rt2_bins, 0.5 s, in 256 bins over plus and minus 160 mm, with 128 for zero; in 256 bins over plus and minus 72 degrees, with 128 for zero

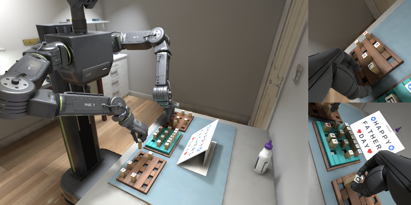R 465 -147 100, -2 -1 -100, 83 56 -2, 4, tips 13 28 104, 13 51 104, 6 38 53, -8 36 47, -19 35 43. L 496 112 86, 0 0 -100, 1 -100 0, 22, tips 13 -15 104, 12 -64 105, 5 -37 62, -8 -33 55, -18 -33 48. Base. Camera 791 -657 588, -41 79 -45, 89 46 1

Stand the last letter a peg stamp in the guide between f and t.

0 128 129 128 128 128 86 255 128 128 128 128 128 128 128 128 128 128 128 128 128 128 128 140 170 121 128 128 128 186 128 128 128 128 128 128 128 128 128 128 128 128 129 128 129 128 128 128
